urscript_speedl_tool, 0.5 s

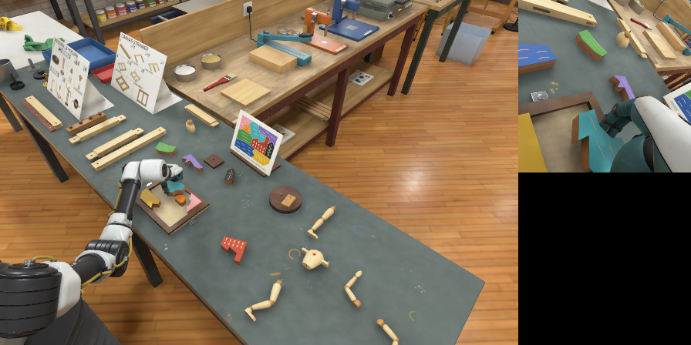R -341 952 876, 0 100 2, 11 -2 99, 48, tips 15 13 125, 23 77 125, 7 75 125, -10 43 56, -22 42 51. Base. Camera 1887, 0 71 71, 100 0 0

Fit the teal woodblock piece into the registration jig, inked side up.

speedl(in_tool([-0.002, -0.001, 0.040, 0.00, 0.00, 0.00]), a=5)
rq_move(166)
set_thumb([0.002, 0.001, 0.000])
set_index([0.000, 0.000, 0.000])
set_middle([0.000, 0.000, 0.000])
set_ring([0.000, 0.000, 0.000])
set_little([0.000, 0.000, 0.000])
set_base([0.000, 0.000, 0.000])
